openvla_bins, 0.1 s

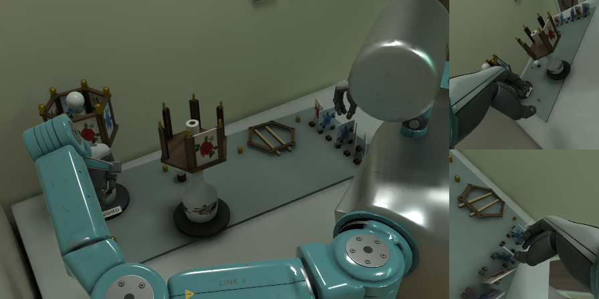R 358 -109 1448, 6 81 59, -46 -50 73, 15, tips 15 31 124, 24 62 125, 6 62 126. L -228 80 930, 4 79 61, -2 61 -79, 34, tips 15 -22 124, 24 -71 125, 7 -71 125. Base. Camera 927, -5 -80 -60

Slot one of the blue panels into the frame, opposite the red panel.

128 130 129 128 128 128 42 128 128 128 128 128 128 128 128 128 128 128 128 128 128 128 90 128 128 128 128 128 128 128 128 128 128 128 128
